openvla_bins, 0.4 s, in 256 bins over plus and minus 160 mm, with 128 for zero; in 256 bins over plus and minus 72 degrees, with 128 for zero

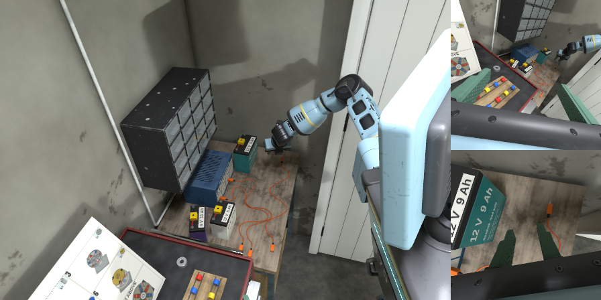R 225 5 1405, -2 33 94, 99 -13 6, 36. L -12 336 627, -15 -40 90, 95 -30 3, 110. Base. Camera 1077, -9 -75 -66

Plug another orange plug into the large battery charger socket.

164 150 175 131 145 140 83 128 128 128 128 128 128 255 128 128 128
